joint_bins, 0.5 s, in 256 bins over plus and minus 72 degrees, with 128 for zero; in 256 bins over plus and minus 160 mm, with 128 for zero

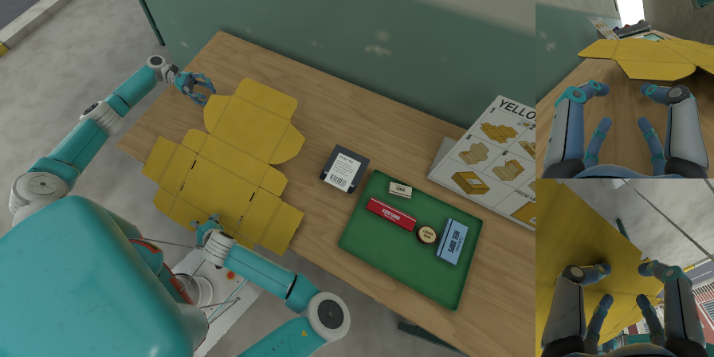R joints 68 34 -77 131 57 -59 3, 268 34 803, -1 58 -81, -31 77 56, 50, tips 0 -32 123, 31 0 123, 0 31 123, -31 0 123. L joints 50 51 -26 35 141 -87 24, 595 383 883, 30 -94 -14, -80 -33 50, 56, tips 0 35 123, 34 0 123, 0 -34 123, -34 0 123. Torso joints 350. Base. Camera 312 -251 1632, 25 29 -92, 71 -70 -4

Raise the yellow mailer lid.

128 128 128 128 128 128 128 106 128 128 128 128 128 128 128 128 128 128 128 128 114 130 140 164 121 148 138 86 128 122 128 122 128 128 128 134 128 134 128 128 128 128 128 128
